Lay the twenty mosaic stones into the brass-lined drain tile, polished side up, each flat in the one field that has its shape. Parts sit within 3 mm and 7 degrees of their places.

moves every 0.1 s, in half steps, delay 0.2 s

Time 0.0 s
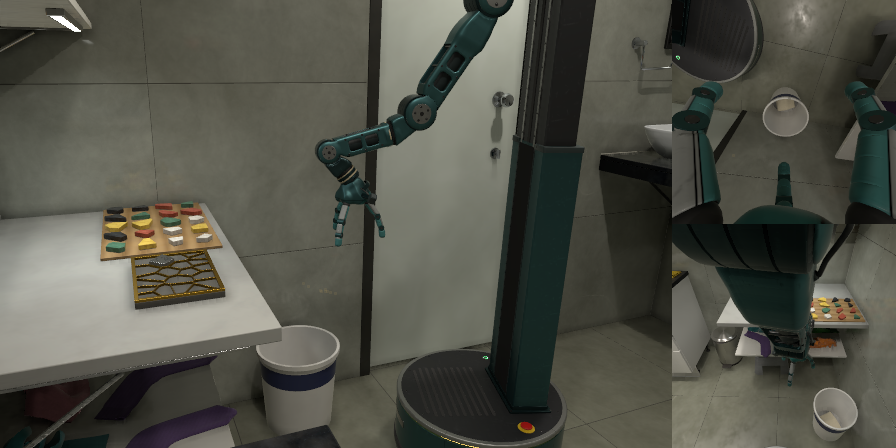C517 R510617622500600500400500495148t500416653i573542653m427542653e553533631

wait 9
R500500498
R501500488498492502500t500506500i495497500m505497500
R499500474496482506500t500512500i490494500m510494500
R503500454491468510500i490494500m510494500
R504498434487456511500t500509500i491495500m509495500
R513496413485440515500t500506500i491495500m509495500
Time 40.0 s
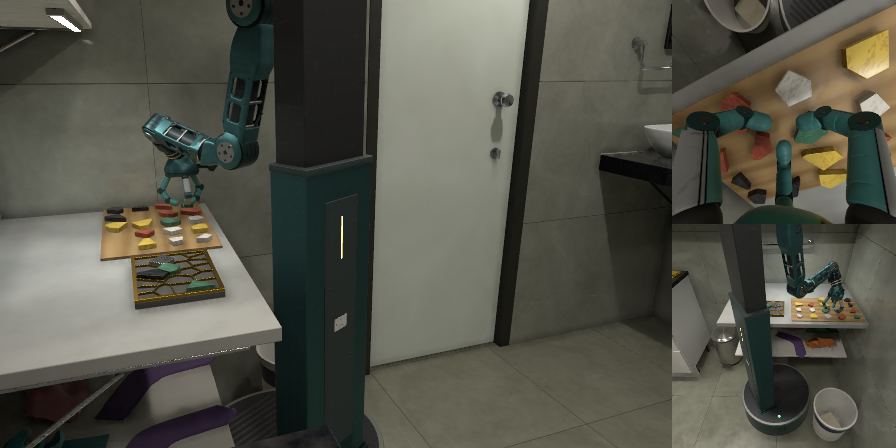C517 R388604643501600499442499419032t500476637i520512637m479512637e436555596

R478502611502546500500
R481506597502540500500
R486510571502530500500
R489512549502520500500
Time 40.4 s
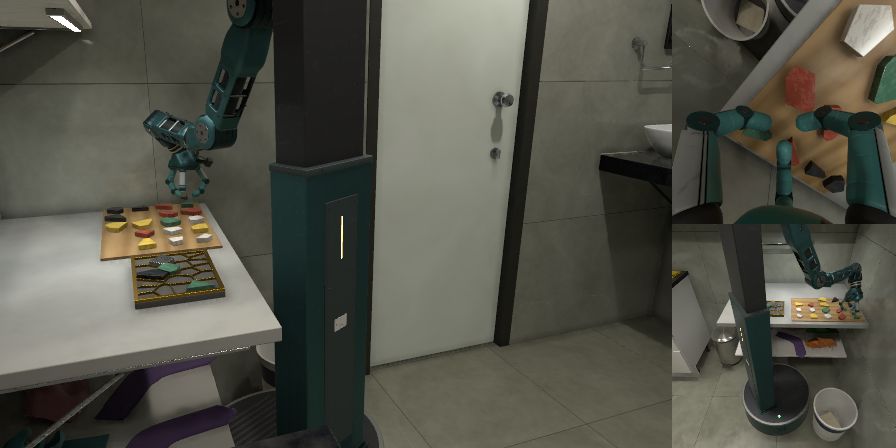C517 R383604668501600499417500445032t500476637i520512637m479512637e420546614

R494516528502512500500
R497514512502506502500
R500510502
hold
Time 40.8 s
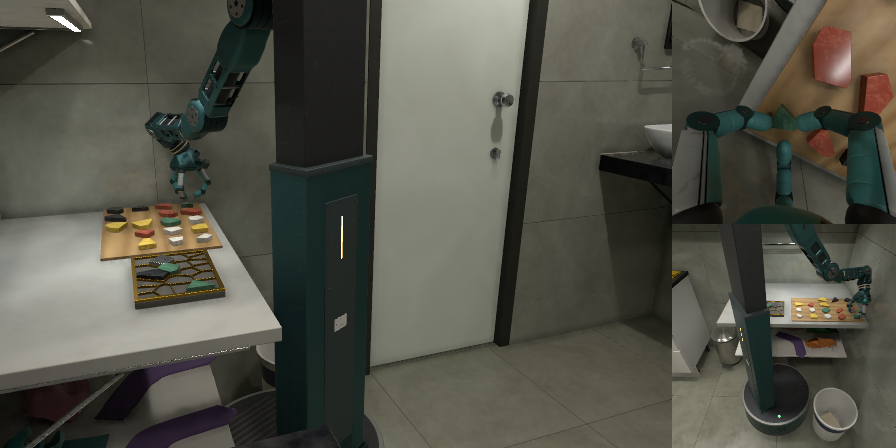C517 R381607678500600500410500457032t500476637i520512637m479512637e412536625

hold
hold
R498510500500502500500
R498520502
R498520502
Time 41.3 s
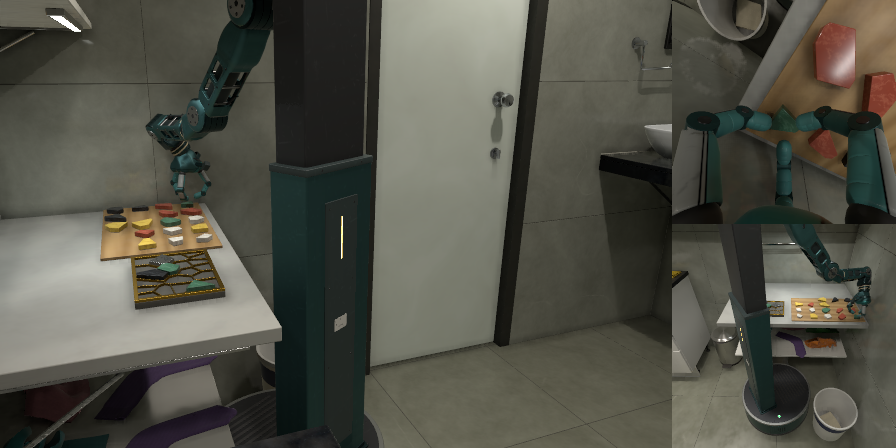C517 R381608678500600500410500457032t500476637i520512637m479512637e412536626

R500514500t500503500i497499500m503498500
R500508498t500505500i496497500m505497500
Rt500505500
Rt500504500i495497500m505497500
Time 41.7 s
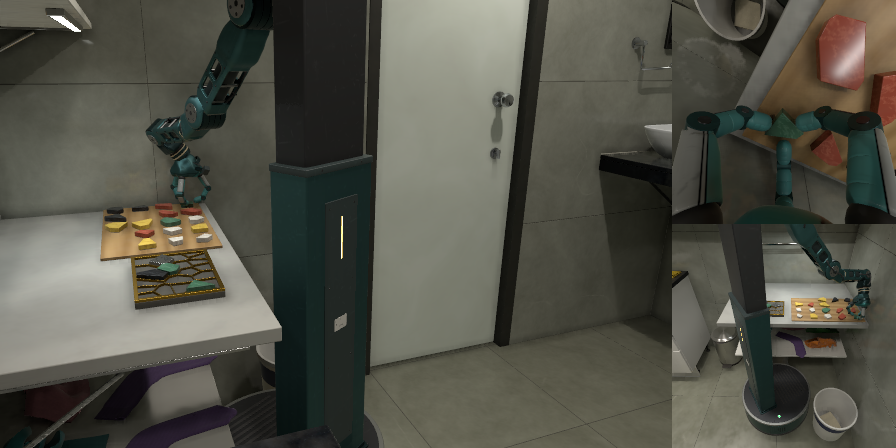C517 R381612678500600500409500458031t500476637i520512637m479512637e411535627

Rt500499500i495497500m500500499
Rt500501498i498499498m503498498
Rt500503497i495497496m506497496
Ri496498496
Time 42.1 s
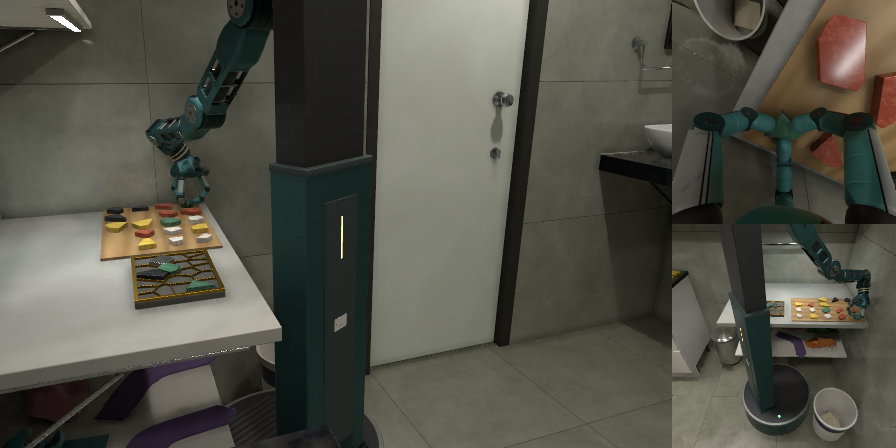C517 R381612678500600500409500458024t500479637i516509638m482510637e411534627

R500500502
R500490502
R498478498i495497496m506496496
R489464485500488500500
R476456469500472500500
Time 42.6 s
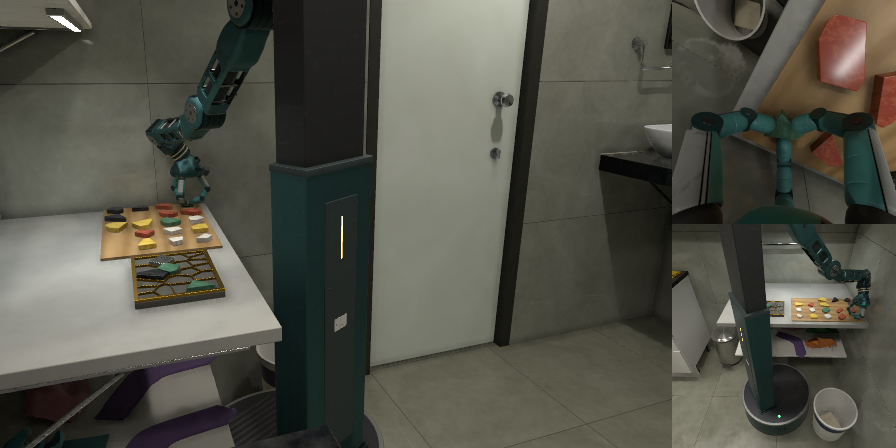C517 R381611678500600500409500458023t500480636i516509637m482510637e411535627

R457462446500452500500
R440474425500434498500i494497496m507496496
R431488414500424498500t500504498m508495495
R429498414500424500500i493496496
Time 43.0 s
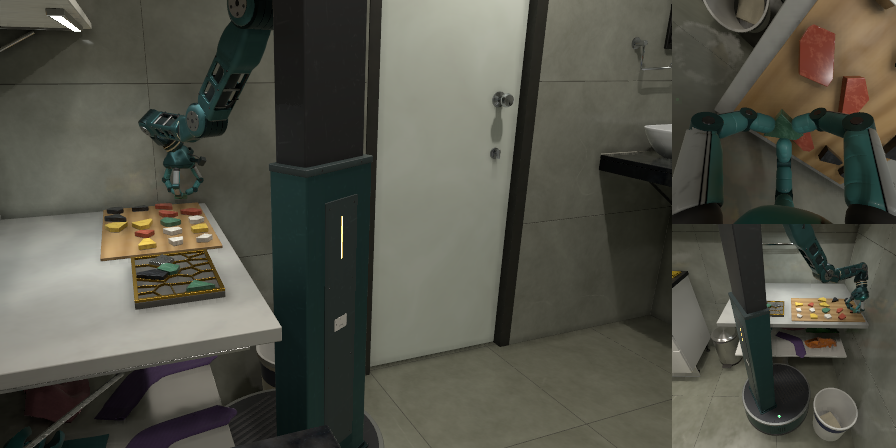C517 R376603672499600500419500441023t500480636i516510636m483510637e413540619

R436504422500432500500m508495495
R446508433498440502500m508495495
R459514448498454502500i493496495m508495495
R470520462500466502500
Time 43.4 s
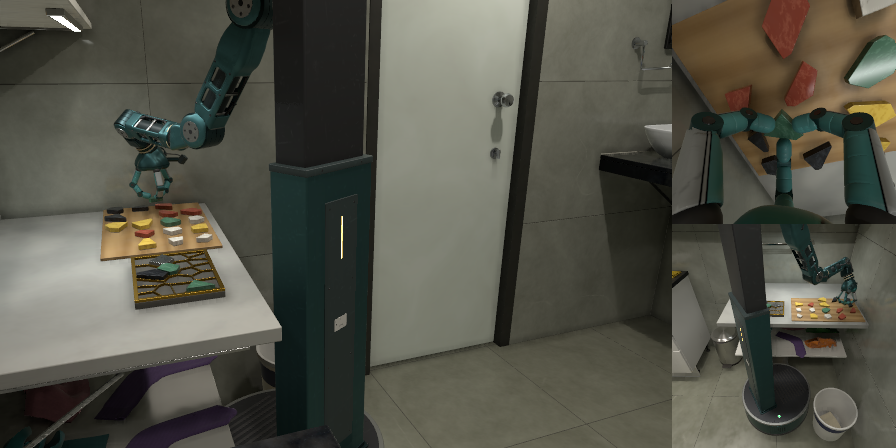C517 R361602654501600501462501407023t500480636i516510637m483510637e413544607

R481520479500480502500
R493518490
R498510498500498500500t500502498i495497496m506496496
R500504500500500500500m506496496
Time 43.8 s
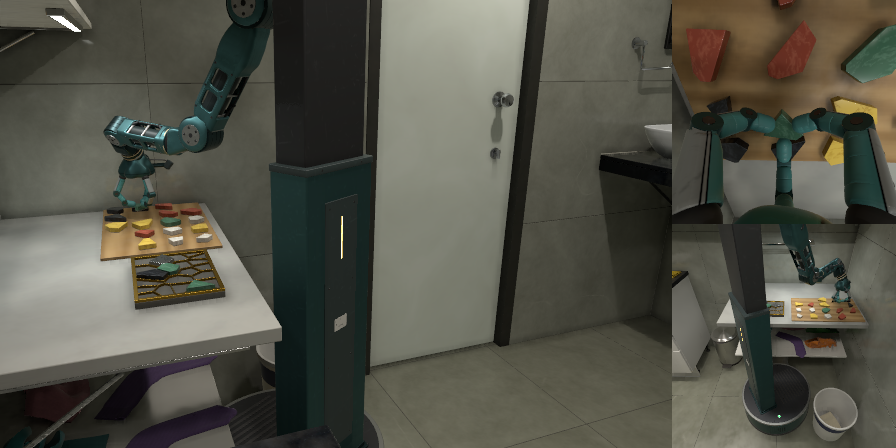C517 R354606645500600500488500401023t500480636i516509637m483510637e413545603

Rm506496496
Rt500502499m506496496
R502500500
R502510498504500502500
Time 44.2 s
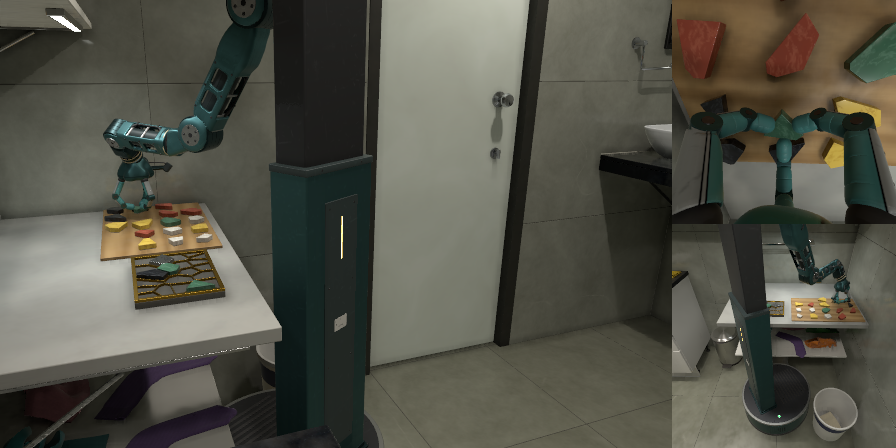C517 R353607645500600500489500401023t500480636i517510636m483510637e413545603

R502518498508500504500i495497497m506496496
R502520498m506496496
R502516500m506496496
R500510500m506495496
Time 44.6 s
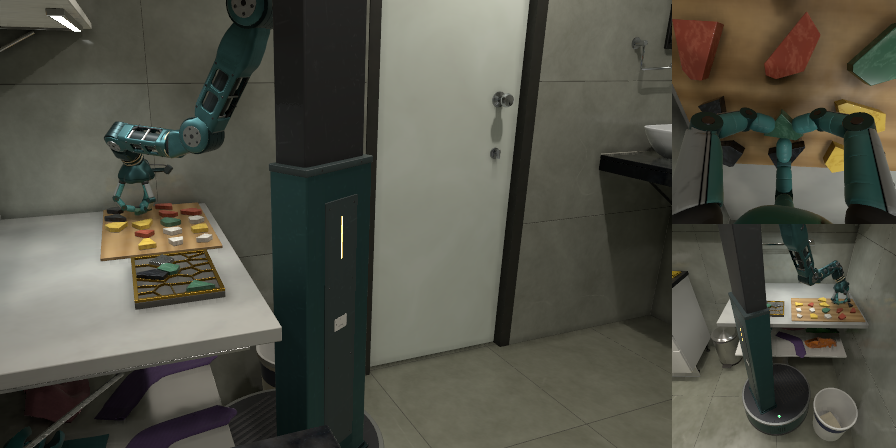C517 R354609645499600503489503401023t500480636i516510636m483510637e414546602

R500506500i496498498m504497497
R498504500t500501500i499499499m502499499
Rt500499500i501500500m499500500
Rt500498500i501501500m499501500
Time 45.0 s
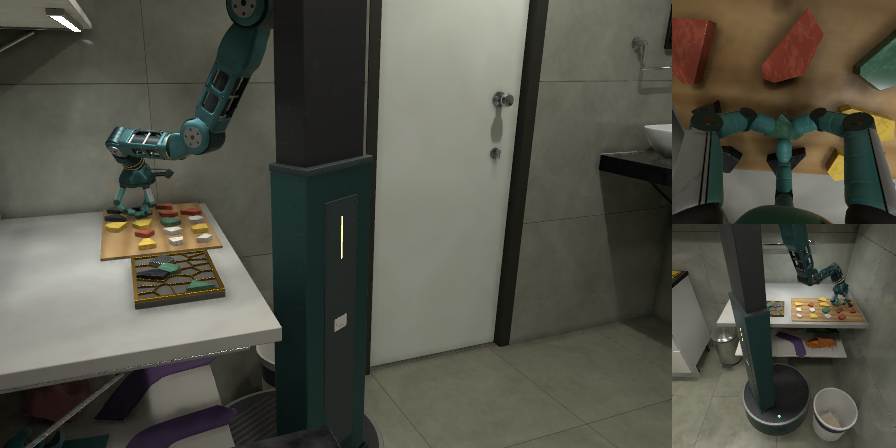C517 R354612645498600504489503401023t500480636i517510636m483510637e414546602

Rt500497500i502501500m498501500
Rt500497500i503502500m497502500
Ri503502500
hold
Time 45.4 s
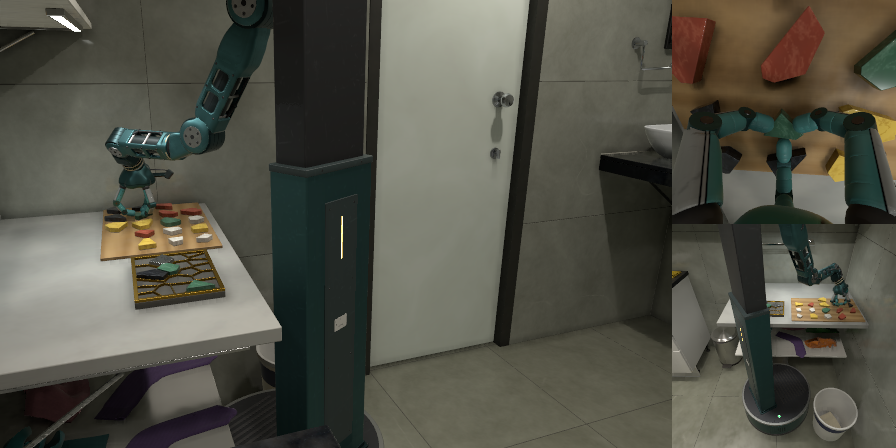C517 R354612645498600504489503401026t500478636i517510636m482511637e414546602

R502492500
R500482500t500498500i502501500m498501499
R496468502500496500500t500493500i507504500m494504499
R492458504498492498500t500489505i511507506m489506506
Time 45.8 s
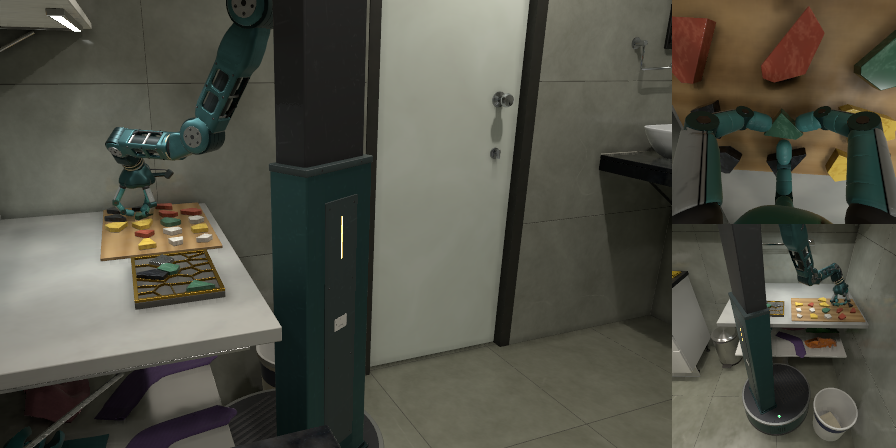C517 R354612645498600504489503401031t500476636i520512636m479512637e414546602

R481464511496486498500t500487510i513507510m488507510
R473478515496480498500t500490510m491505510
R477492513496482498500
R483498509496488498500
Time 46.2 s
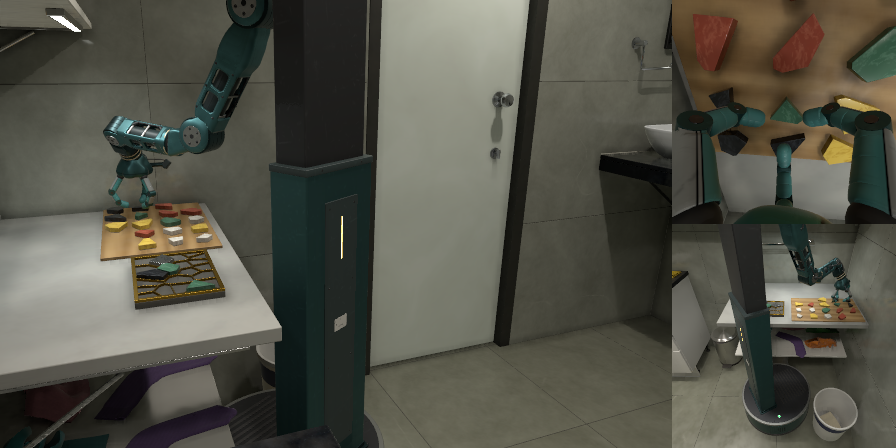C517 R352604646499600502495502400053t500466641i530517642m470517642e413546603

hold
hold
hold
hold
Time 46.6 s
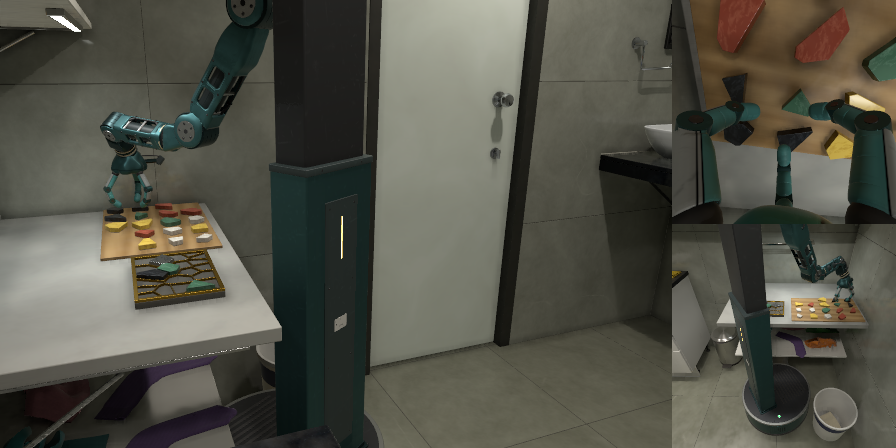C517 R348603648500600500504500400063t500460647i535520646m465520647e410543605

hold
R498498500
Re500512500
R500498500e500524500
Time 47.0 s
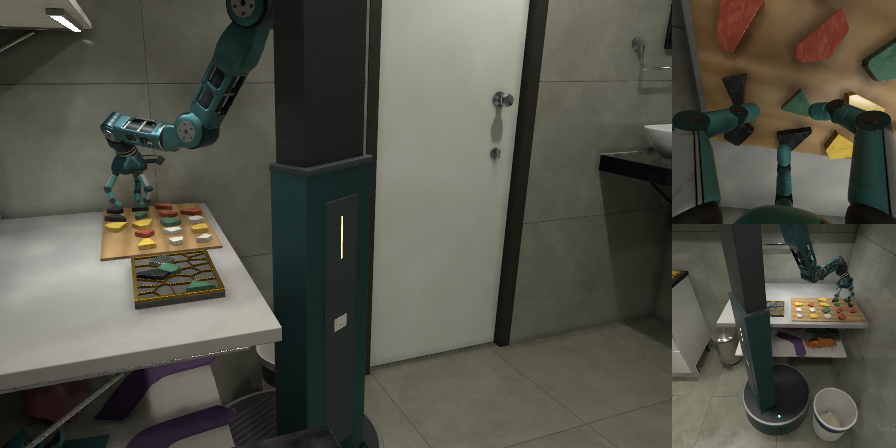C517 R348603647500600500504500400064t500460647i535520646m465520647e410543605

Re500530500
Re498532500
Re498534500
Re496536502
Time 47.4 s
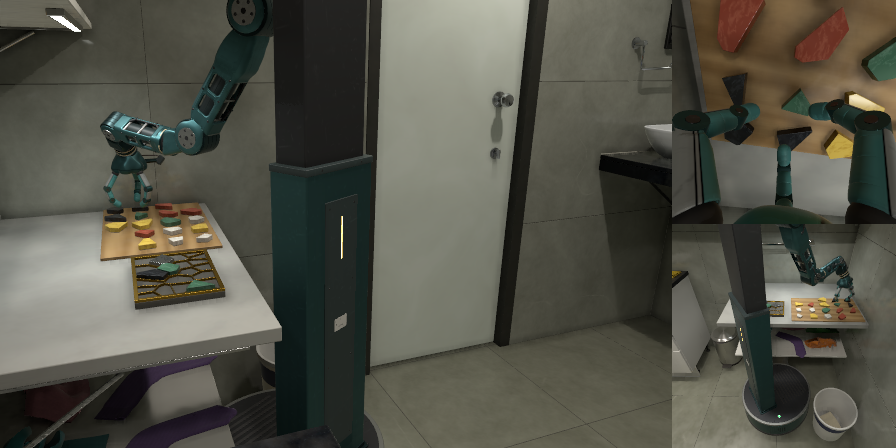C517 R348603647500600500504500400064t500460647i535520646m465520647e410547605

Re494536502
Re494536502
R500500500e494532502
Re494526502
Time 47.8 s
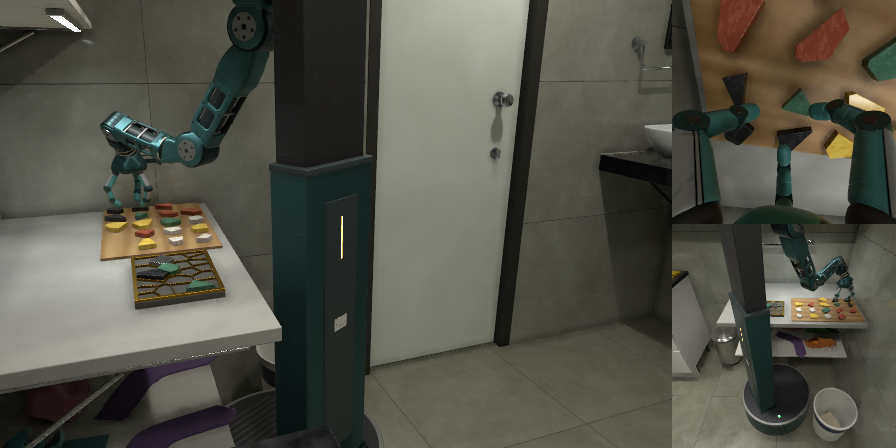C517 R348603647500600500504500400064t500460647i535520646m465520647e409555605

Re494520502
R500500500
R500502500e498508500
hold
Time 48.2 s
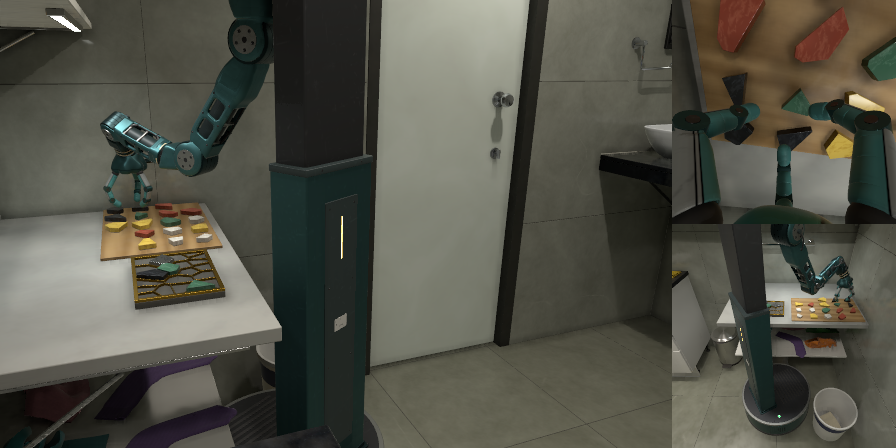C517 R348603647500600500504500400064t500460647i535520646m465520647e408561605

hold
hold
hold
R492500504
R483500509
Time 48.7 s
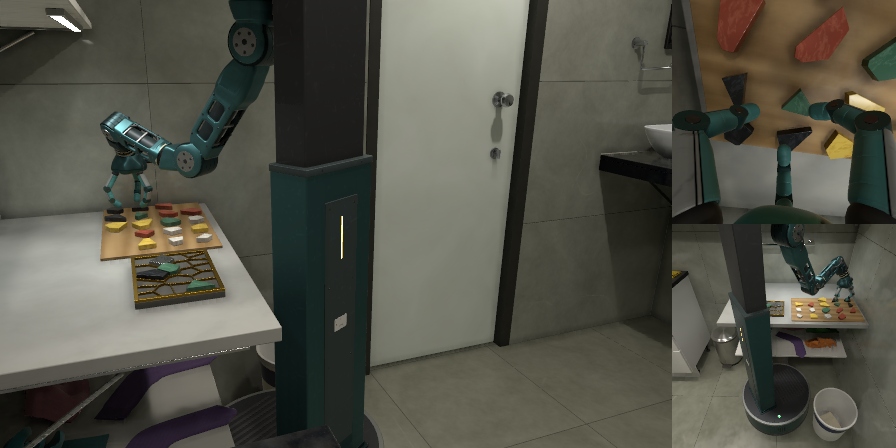C517 R348603647500600500504500400064t500460647i535520646m465520647e408562606

R467500516
R455502522
R446500527
R444502527
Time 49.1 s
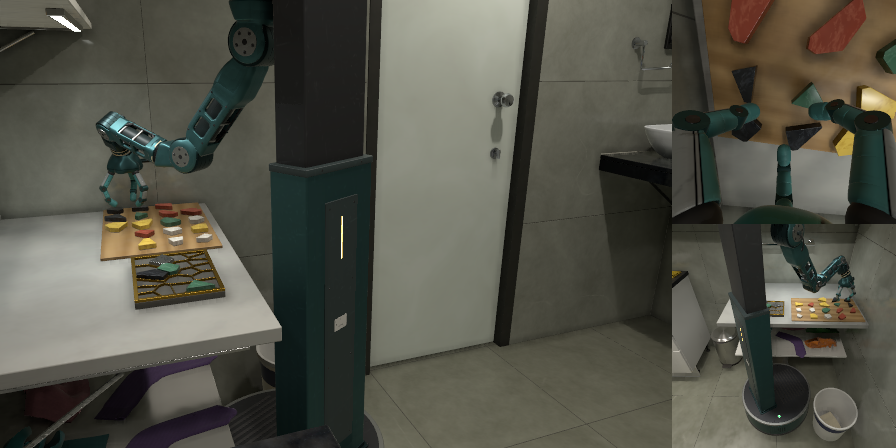C517 R343603650500600500504500400064t500460647i535520646m465520647e405560607

R455504522
R467504516
R481506509
R492508506
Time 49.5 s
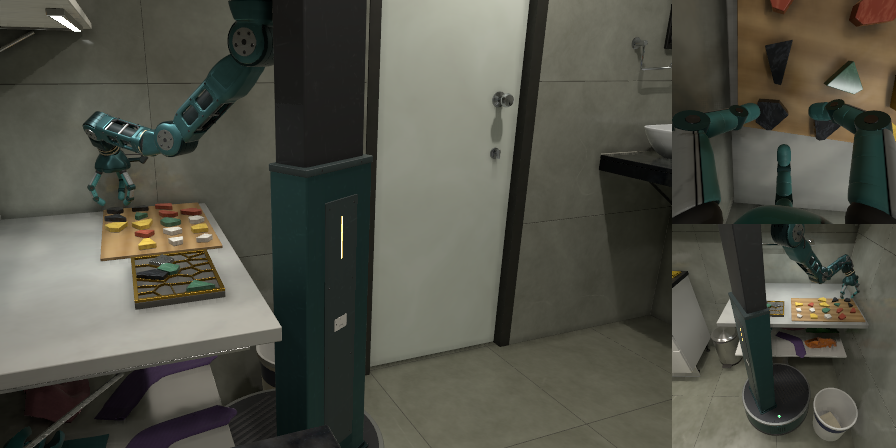C517 R333604655501600500504499400064t500460647i535520646m465520647e395550612

hold
R500502500
hold
hold
R498520502502502500500
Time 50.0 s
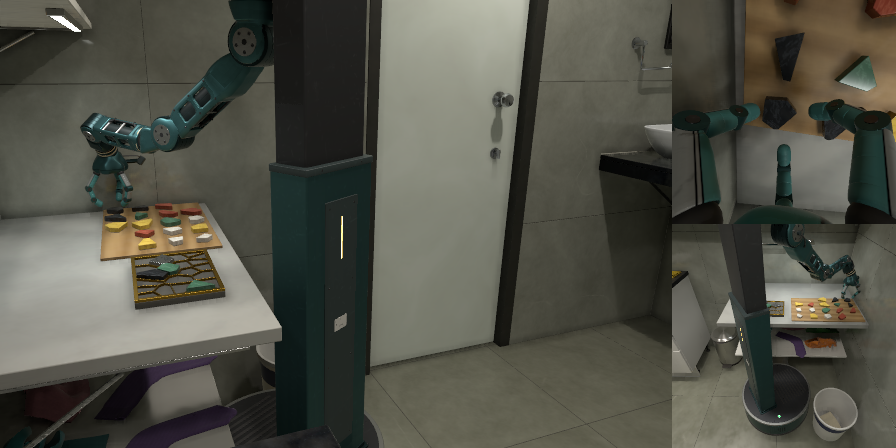C517 R331605656500600500504500400064t500460647i535520646m465520647e392547613

R498540504502504500500
R498538502
R498522502t500502497i497498496m502499496
R500510500t500505493i495497493m504498493
